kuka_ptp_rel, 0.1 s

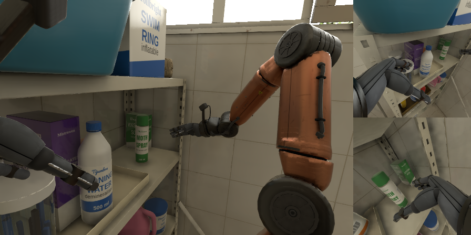R joints 13 -5 -43 132 112 39 -68, 380 -461 140, 84 44 -33, 41 -90 -15, 81, tips 13 -10 103, 18 89 104, 3 90 105, -11 90 102. L joints -44 -23 -26 130 17 35 5, 316 65 252, -16 -73 -66, -98 20 1, 81, tips 13 10 103, 18 -89 104, 3 -89 105, -11 -90 102. Torso joints 458. Camera 142 196 351, 32 -92 -21, -94 -34 5

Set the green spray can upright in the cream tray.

R: PTP_REL {A1 0.34, A2 3.76, A3 -0.23, A4 -0.08, A5 4.43, A6 3.07, A7 -4.08}
